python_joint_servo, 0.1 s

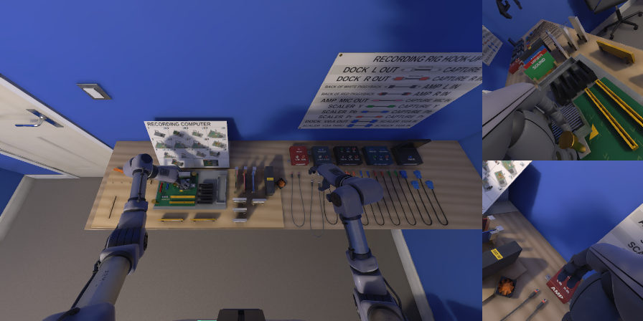R joints -7 27 123 29 -75 0, 432 -330 246, 0 0 -100, 96 26 0, 62, tips 15 8 124, 24 85 125, 5 85 125, -11 40 66, -27 38 59. L joints 22 21 62 56 -91 -102, 467 355 85, 3 1 -100, 0 100 1, 9, tips 15 -29 124, 22 -62 125, 5 -45 63, -12 -43 55, -28 -40 50. Torso joints 776. Base. Head 0 66. Camera 220 0 926, 41 0 -91, 0 -100 0
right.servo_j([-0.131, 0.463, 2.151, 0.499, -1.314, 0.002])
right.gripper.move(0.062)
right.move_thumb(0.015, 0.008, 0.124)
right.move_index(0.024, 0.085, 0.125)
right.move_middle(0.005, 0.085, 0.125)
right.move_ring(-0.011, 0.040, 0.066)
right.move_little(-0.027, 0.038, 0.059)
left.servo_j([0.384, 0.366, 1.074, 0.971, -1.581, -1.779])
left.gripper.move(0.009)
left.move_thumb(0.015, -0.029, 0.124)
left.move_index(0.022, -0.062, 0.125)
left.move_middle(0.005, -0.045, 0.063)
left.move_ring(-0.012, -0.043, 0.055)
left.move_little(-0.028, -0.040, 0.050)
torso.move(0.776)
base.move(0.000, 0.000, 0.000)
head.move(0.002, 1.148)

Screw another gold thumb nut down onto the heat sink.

left.servo_j([0.385, 0.366, 1.070, 0.971, -1.579, -1.781])
left.gripper.move(0.012)
left.move_thumb(0.015, -0.027, 0.124)
left.move_index(0.022, -0.065, 0.126)
